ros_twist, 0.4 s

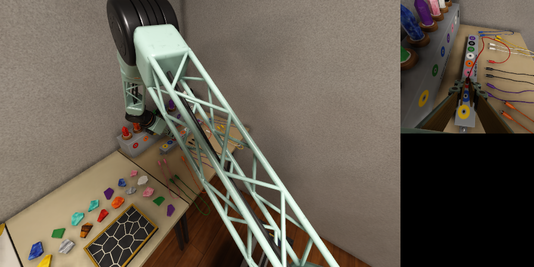R 884 368 82, 45 -36 -82, -62 -78 0, 10. Base. Head -2 40. Camera 65 207 775, 77 -3 -64, -4 -100 0

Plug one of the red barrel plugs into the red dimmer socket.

twist: {linear: {x: 0.000, y: 0.000, z: -0.002}, angular: {x: 0.00, y: 0.00, z: 0.00}}
gripper: {position: 0.000}
cmd_vel: {linear: {x: 0.000, y: 0.000}, angular: {z: 0.000}}
head: {pan: 0.00, tilt: 0.00}
